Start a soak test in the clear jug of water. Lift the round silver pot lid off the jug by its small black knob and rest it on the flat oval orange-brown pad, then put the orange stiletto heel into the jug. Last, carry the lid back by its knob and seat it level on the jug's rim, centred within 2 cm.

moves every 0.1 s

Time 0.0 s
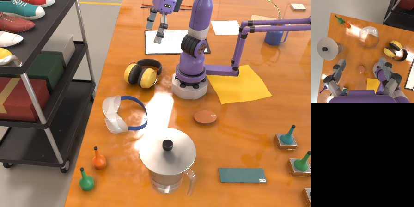C545 R499603422468593483473508596082

hold
R501502496500498498500
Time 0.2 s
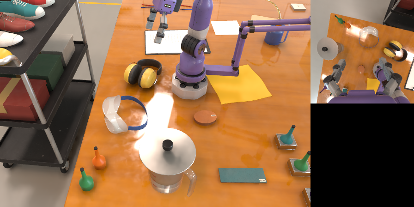C545 R499603422468593483473508596082

R503505491500496496496
R506508486499493495500
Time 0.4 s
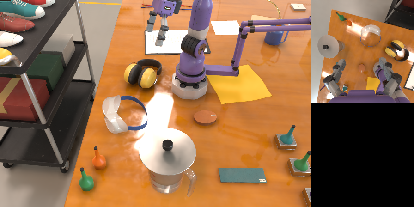C545 R500604419472594482469509595082

R508510481499490494500
R508511479499488493496
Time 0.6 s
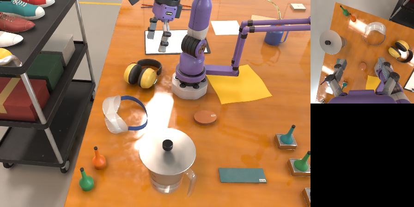C545 R501607415479596479462511592077

R508512477498485495500
R508512476498484497500
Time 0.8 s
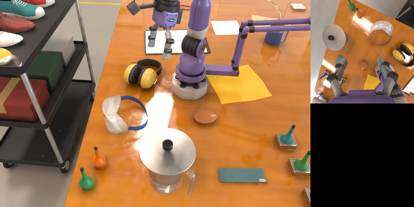C545 R503610410484596476452514586076

R506509481499488499500
R505507487499492500500
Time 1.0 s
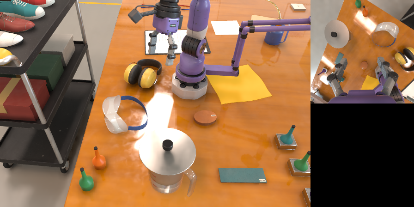C545 R504611406487596475445514582076

R504507489499493501500
R504507488499494502494
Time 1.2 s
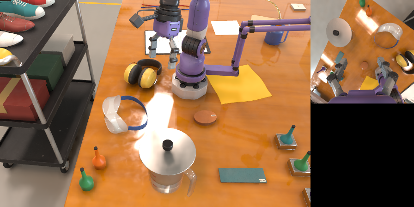C545 R505613403489596473441515579076

R507511479497493503500
R511517467495491504490
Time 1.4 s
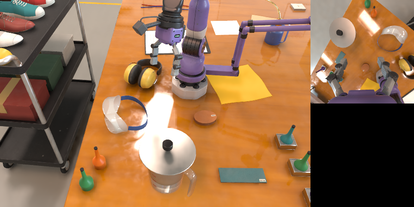C545 R507616398488595470436515575076

R513522460494491504500
R514523457493491504486
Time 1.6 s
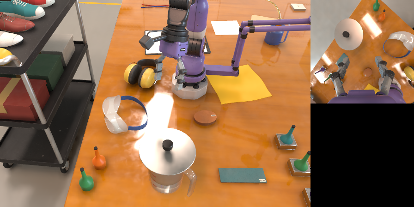C545 R510621389487593465430517570062

R514522456493491507500
R513523456493493510500
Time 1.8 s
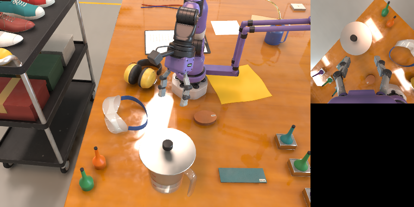C545 R513626379484590460425515564062

R509524460494494512500
R503524466495495515500
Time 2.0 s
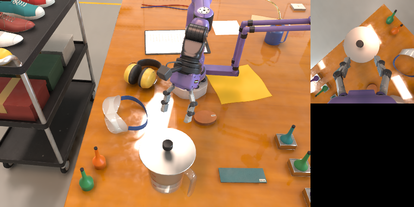C545 R514632370477587456421509561062

R499520476497497514500
R497515486498498511500
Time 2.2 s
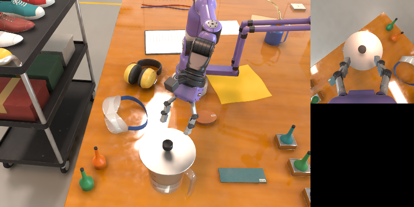C545 R514636366469584455419502559062

R497508493498499506500
R499503498
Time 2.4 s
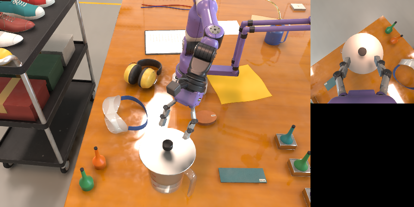C545 R513637365466582454419500559062

hold
R500500500500500500500
hold
R500500500500500500494
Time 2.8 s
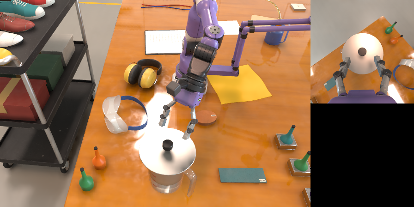C545 R513637365466582454419500559062

R498504497
R496510494500500500488
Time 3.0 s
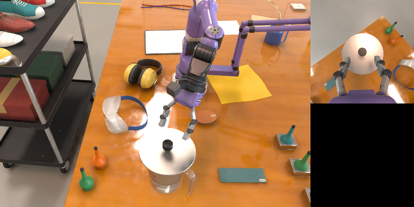C545 R513638364466582454419500559062

R493516492
R491519489500500500486
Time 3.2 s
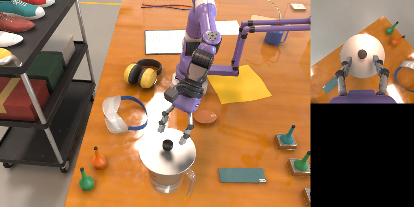C545 R511641363466582454419500559050

R492518490
R495513493
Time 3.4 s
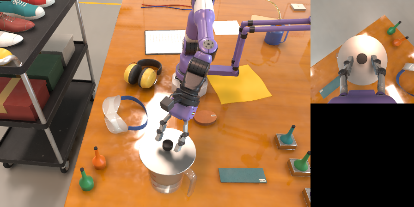C545 R509646360466582454419500559047

R497507496
hold
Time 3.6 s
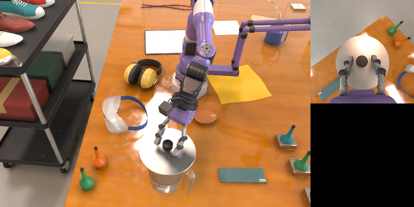C545 R509647359466582454419500559047

hold
R500500500500500500460
R500500500500500500460
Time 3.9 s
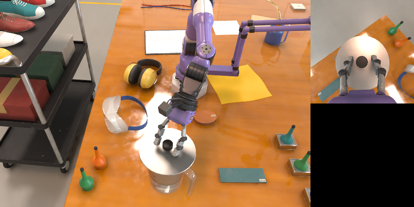C545 R509647359466582454419500559047

R500500500500500500460
hold
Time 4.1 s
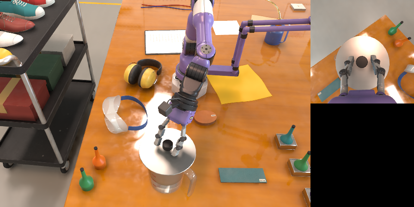C545 R509647359466582454419500559037

R500500500500500500460
R500501500500500500490
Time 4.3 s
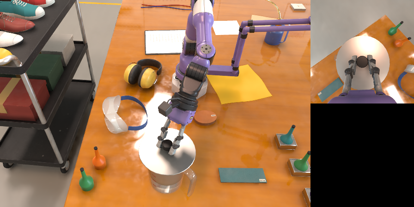C545 R509647359466582454419500559026

R500501500500500500490
R500501500500500500490
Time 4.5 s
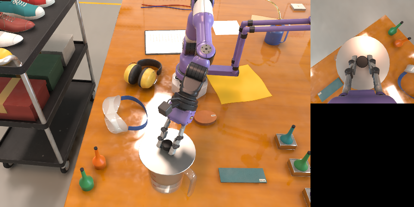C545 R509647359466582454419500559026

R500501500500500500490
hold
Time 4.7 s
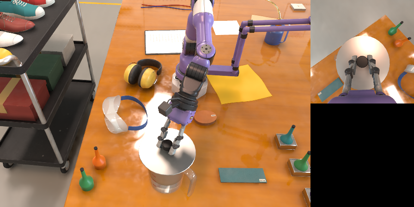C545 R509647359466582454419500559026

hold
hold
hold
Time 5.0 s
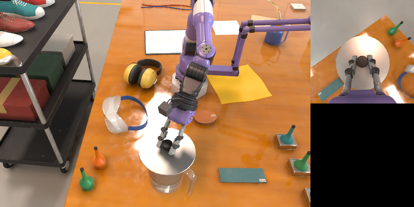C545 R509647359466582454419500559026

R500494500
R501487501
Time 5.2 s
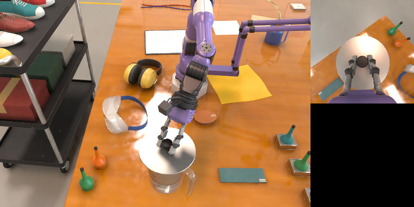C545 R509646359466582454419500559026

R504481507500502500500
R509480514500505500500
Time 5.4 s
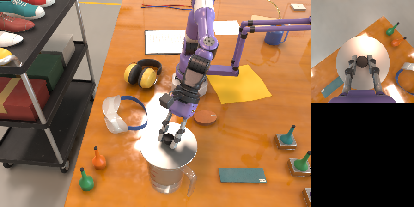C545 R510641361465582455420500560026

R516489525500509500500
R521498534500513500500
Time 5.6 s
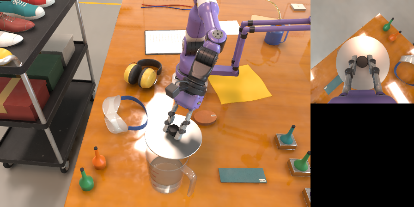C545 R514640368462582457425500567026

R524503540500514500500
R526505543500514500500
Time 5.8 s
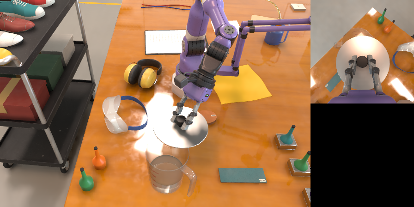C545 R519641377457581461433500574026

R526506544501514500500
R526506544501513499500
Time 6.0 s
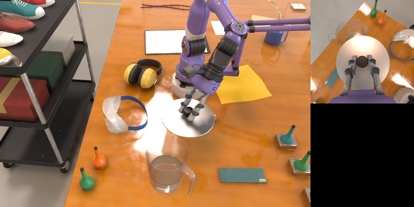C545 R525642387453581465441500580026

R526506544501512499500
R527507544501511500500
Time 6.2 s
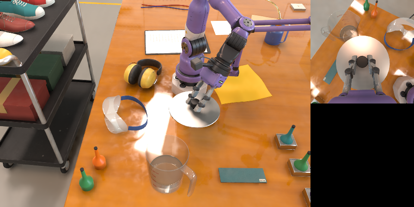C545 R531643396451581469448501585026

R526510543501510500500
R525515542501510499500
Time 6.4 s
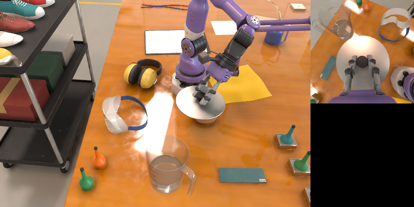C545 R537646406449581473454501589026

R523523539501511499500
R520531534501512500500
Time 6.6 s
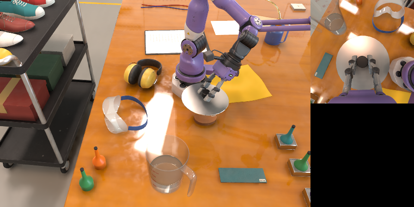C545 R542651414447581477461501592026

R515536526501512500500
R511537519501512499500
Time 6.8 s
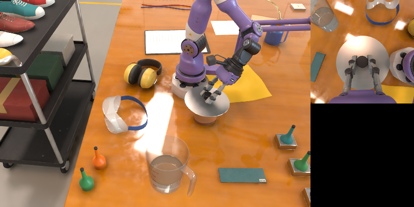C545 R545660419444581482470500595026

R506529512501510499500
R503519506501506499500
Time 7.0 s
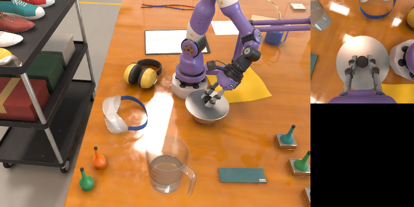C545 R546666421444581486476500597026

R501509502501503499500
hold
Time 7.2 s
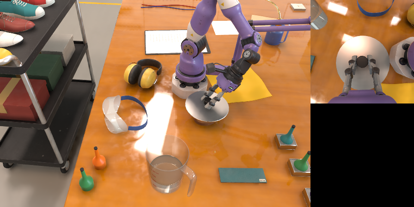C545 R546667421444582488478499597026

hold
R501504500
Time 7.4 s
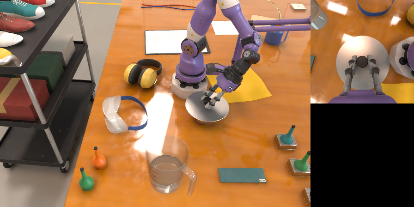C545 R546667421444582488478500597026

R501510500
R500517500
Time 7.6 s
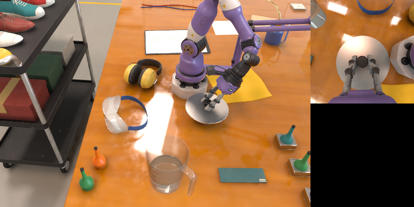C545 R546670421444582487478500597026

R500522500
R500519501
